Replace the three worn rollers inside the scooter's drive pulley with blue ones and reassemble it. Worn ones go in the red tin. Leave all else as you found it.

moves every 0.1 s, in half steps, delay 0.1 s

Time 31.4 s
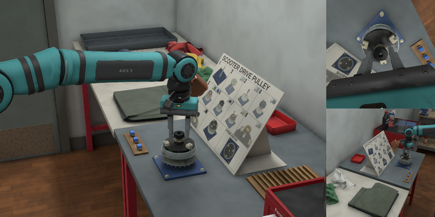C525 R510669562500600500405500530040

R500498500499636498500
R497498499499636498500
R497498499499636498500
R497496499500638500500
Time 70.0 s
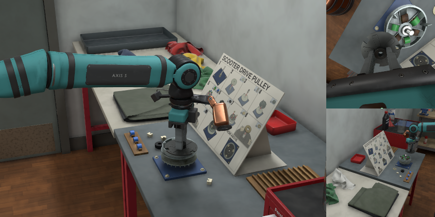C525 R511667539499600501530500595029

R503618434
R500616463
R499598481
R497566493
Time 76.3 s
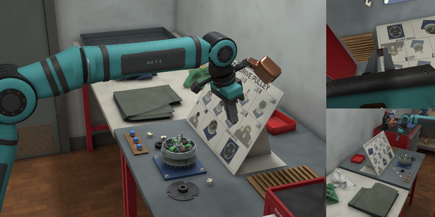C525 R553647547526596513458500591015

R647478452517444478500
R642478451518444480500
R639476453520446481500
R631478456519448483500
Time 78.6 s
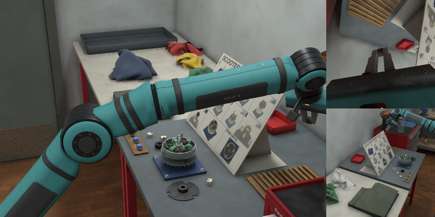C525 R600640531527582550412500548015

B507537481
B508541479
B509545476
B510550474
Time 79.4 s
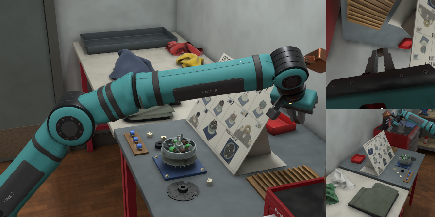C525 R592640532534582545420500560015

B514567465
B515570463
B515572462
B515574461
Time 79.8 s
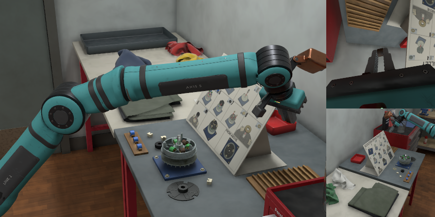C525 R586640532538582542426500568015

B516575461
B517576460
B517577460
B516577460
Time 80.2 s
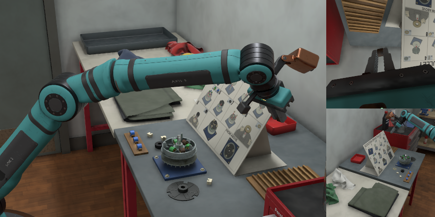C525 R580640534543582537434500575015

B516577460
B516576461
B516575461
B516573462
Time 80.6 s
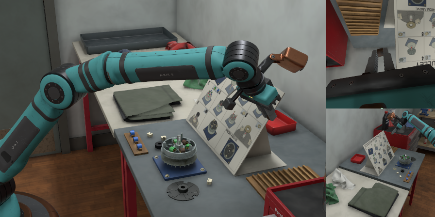C525 R574640538547582532443500582015

B515572462
B515570464
B514567465
B513564466
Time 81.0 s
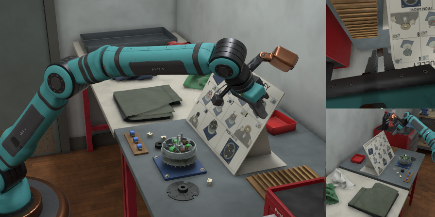C525 R569640541550582527453500588015

B512561468
B512558470
B511554472
B510550474
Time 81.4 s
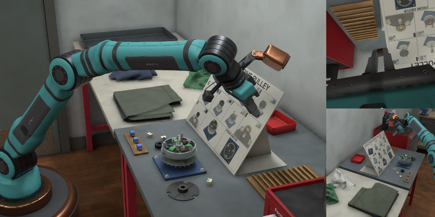C525 R564640544552582522461500592015

B509546476
B508541479
B507536481
B506531484
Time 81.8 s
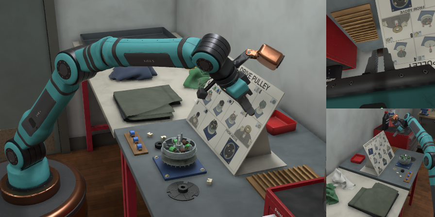C525 R562640546553582519467500594015

B505526486
B504521489
B503515492
B502510495
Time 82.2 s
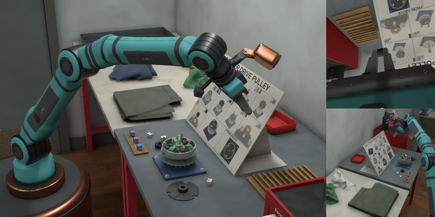C525 R560640548554582517471500596015

hold
hold
hold
hold
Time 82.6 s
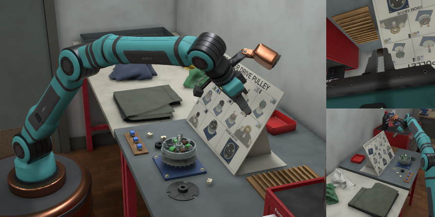C525 R560640548554582516471500596015

hold
R510482524499512498500
R522466547500524496500
R539446583500540494500
R550434603497552493500
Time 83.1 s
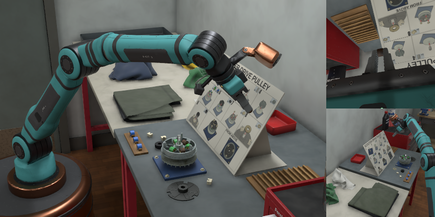C525 R561638551556582514477500597015

R558432619496560491500
R563436625496566491500
R563448630495568489500
R564460632494570490500
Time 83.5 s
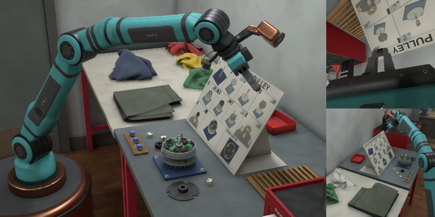C525 R571628569560580493510501600015

R563482634494570492500
R561502635494570492500
R556530635493568494500
R550550631493566494500
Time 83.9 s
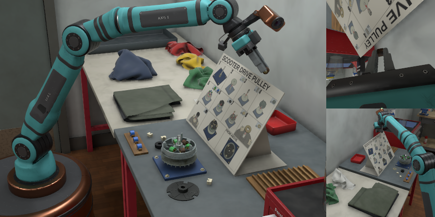C525 R582624592556576467549502587015

R544566627493564494500
R539582618494562496500
R536596606497560497500
R535614594497558499500
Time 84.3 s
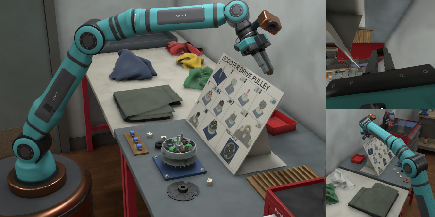C525 R590635614541573445578502562015

R533628575501556497500
R530640557504554498500
R524646538504546498500
R519644525504536498500
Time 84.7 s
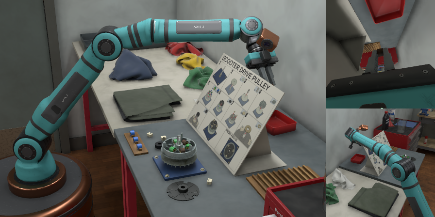C525 R596656628522572434595501532015

R511624515502524499500
R506596508
R501556502503506501500
R497526499
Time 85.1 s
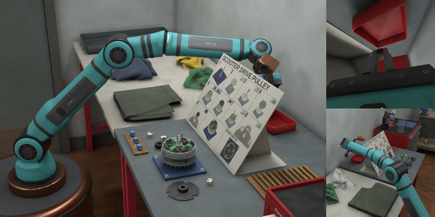C525 R599679632511573432599500516015

hold
hold
hold
hold
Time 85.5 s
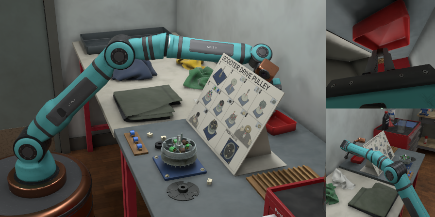C525 R599682632509573433599501515015

hold
R498498496
hold
hold
R497496499
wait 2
R498498494
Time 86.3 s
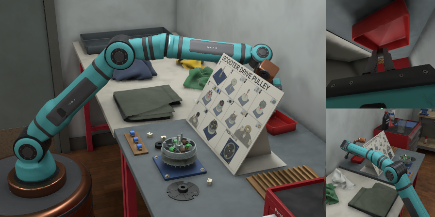C525 R599682631509573433599501515015

R498502490
R498514490
R498530494
R497540499
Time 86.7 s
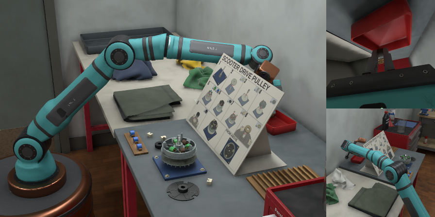C525 R599684630510573433599501515015

R498544501
R498536501
R498526501
R497514499
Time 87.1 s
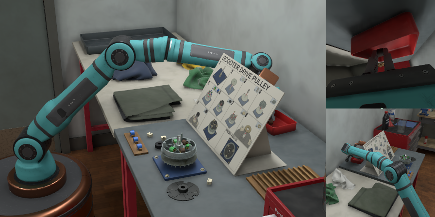C525 R599691630509573433599501515015

hold
hold
hold
R497496499499500498510
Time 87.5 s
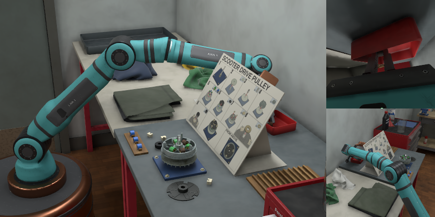C525 R599693630509573433599501515015

R497496499499500498505
hold
hold
R498498501
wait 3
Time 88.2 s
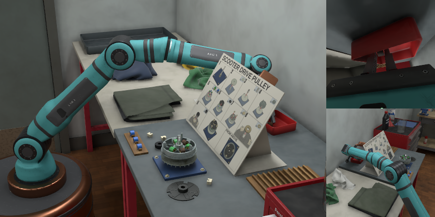C525 R599693630510573432599500515020

hold
R499474498
R497448499
R496424502
R488412507
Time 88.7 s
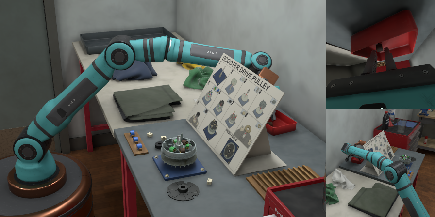C525 R599688630510573432599500515020

R470406526503500501500
R444402547505500502504
R418408569508500503500
R400418583509498505500
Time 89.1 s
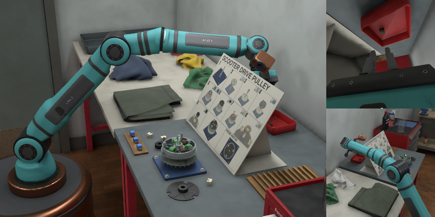C525 R594673635510574434599500515024

R392434589509498505500
R386444589510498504500
R377452580513498505500
R367460571516498506500
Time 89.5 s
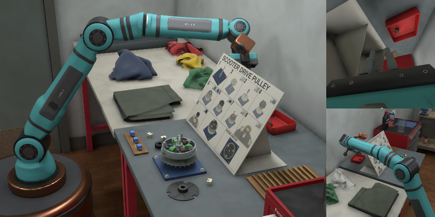C525 R575661650509578438599502516024

R357470553518498506500
R352480534520496507500
R348492509524496505500
R348502488526496506500
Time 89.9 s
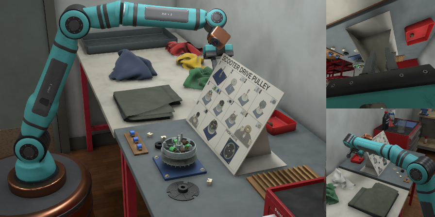C525 R551657659507584446598504519024

R353510466526496506500
R359516448526494506500
R369520429526494504500
R374524416526496504500
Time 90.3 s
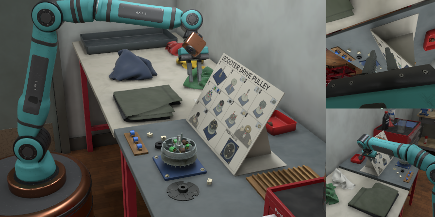C525 R527659653506591460597504522024

R383526406524496505500
R391526400524496505500
R396526396523496503500
R397526394521496504500
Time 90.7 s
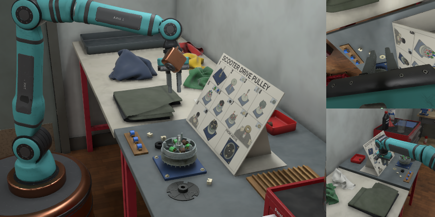C525 R507664637504596474597503525024

R399526393521496504500
R398526391521498504500
R401528392521498504500
R401532394519498505500
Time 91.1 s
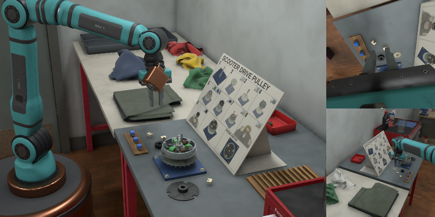C525 R490669618503599488596501528024

R410548403518496506500
R424562417515498505500
R449566445510498502500
R473560472
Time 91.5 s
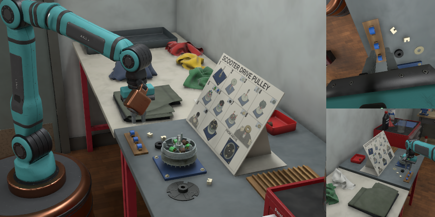C525 R475678602500600499596500529024

R489536494
R496516500
hold
hold
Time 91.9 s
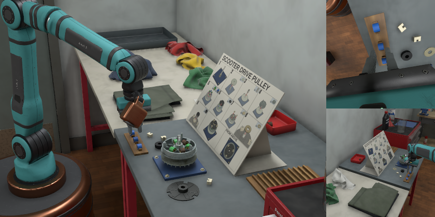C525 R473684599500600500595500530024

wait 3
R500498504
hold
R500498504
hold
hold
R500516504
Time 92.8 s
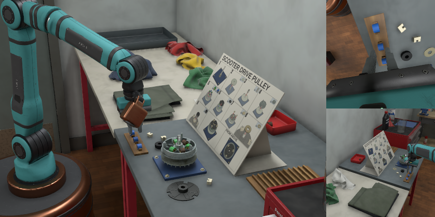C525 R473684600500600500595500530024

R499534507
R498540505
R499532503
R499516503
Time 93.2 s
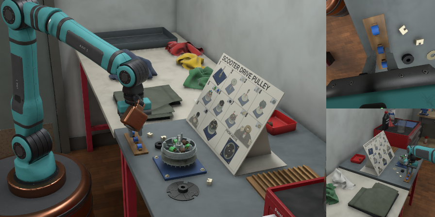C525 R473689600500600500595500530024

R499508503
hold
hold
R498498501500500500476
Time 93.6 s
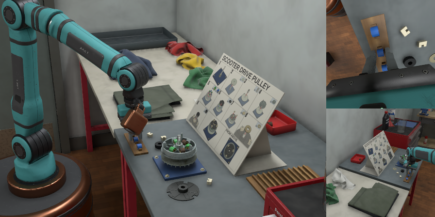C525 R473692600500600500595500530024

hold
hold
hold
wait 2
R499470503
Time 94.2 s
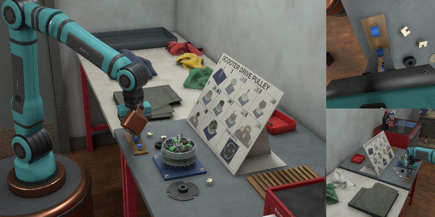C525 R473692600500600500595500530015

R502442499500498500500
R509410490499490503500
R520396474498478505500
R541408448497456508500
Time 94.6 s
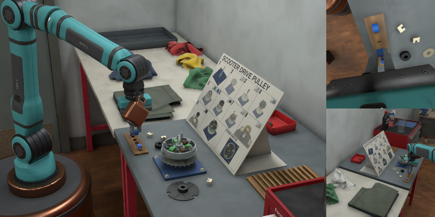C525 R474682599499600500595501533015

R560428425496436510500
R572450409492424512500
R578458402490418513500
R580460401488418512500
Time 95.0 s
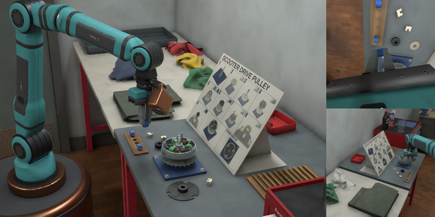C525 R484670587494600495576508564015

R580460401487418510500
R576470407485424506500
R566484418486432504500
R544516445492452501500
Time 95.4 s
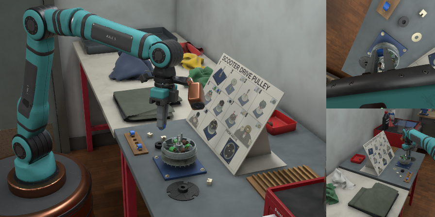C525 R498664570493599485537517591015

R524544470
R509556490498490501500
R502546499
R499526503
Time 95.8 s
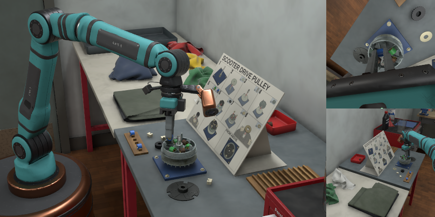C525 R503671564495598481522520596015

hold
hold
hold
R497502503
R497506503
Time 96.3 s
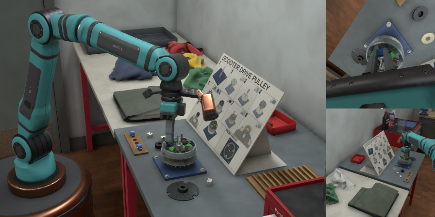C525 R503674564495598481521520596015

R497508503
R499506503
R500504504
hold
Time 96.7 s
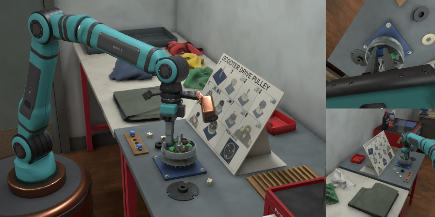C525 R503675564495598481521520596015

R500500504506500500500
R499502503514500496500
R498504501522500495500
R497506499527500493500
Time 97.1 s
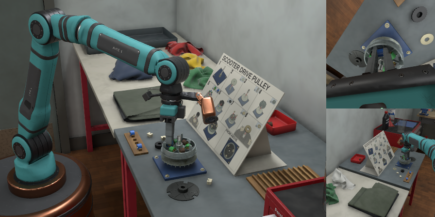C525 R503676565496599485522515596015

R497504499526500494500
R497504499520500496500
hold
hold
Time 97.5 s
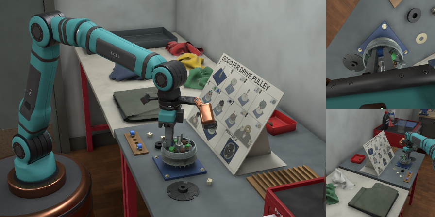C525 R503677564499600499522501598015

hold
R499498503500500500510
R498498501500500500503
hold
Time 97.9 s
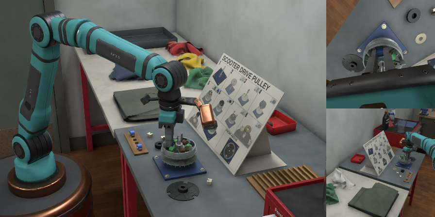C525 R503678564499600500522500598022

hold
R499496503
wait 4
R499474503
R499450503499502498500
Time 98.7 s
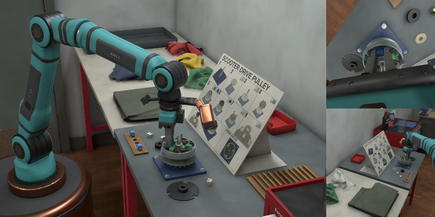C525 R503678564499600500522500598018

R500434500499510498500
R503436497499522498500
R512452488500542500500
R519470483500560500500
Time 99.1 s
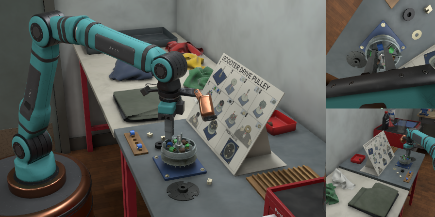C525 R503669564500600500527500596018

R524486479500572500500
R523492477500576500500
R523494477500576500500
R525498477500578500500
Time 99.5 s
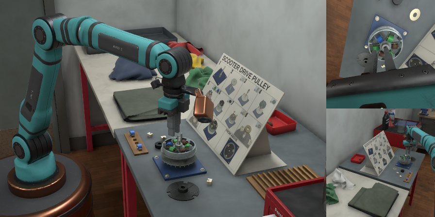C525 R507665560500600500561500579018

R526500478497576499500
R523504482497572499500
R516514487498554501500
R510522492500534500500
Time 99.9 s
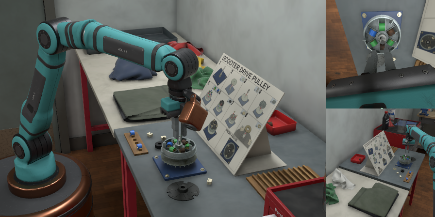C525 R511666556500600500590500544018

R503520497500516500500
R500510500
hold
hold
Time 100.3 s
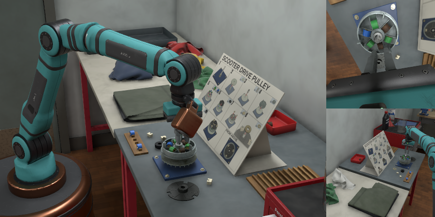C525 R513669555500600500596500529018

R499518503
R497538503500500500500
R497548503
R499538503
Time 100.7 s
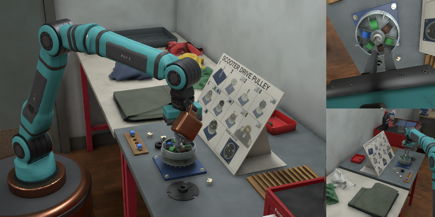C525 R513673555500600500596500529018

R499520503
hold
hold
hold
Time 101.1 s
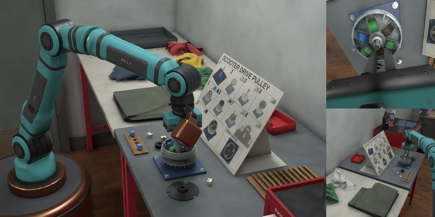C525 R513678555500600500596500529018

R498498501500500500482
hold
hold
R499498503
hold
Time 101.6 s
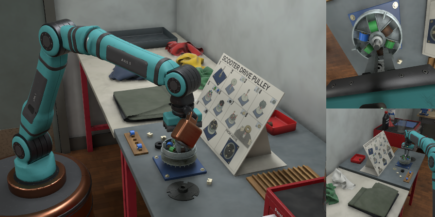C525 R513678555500600500596500529015

hold
R499474503
R499450503
R499426503
R503420507498500501500
R520418522494500500500
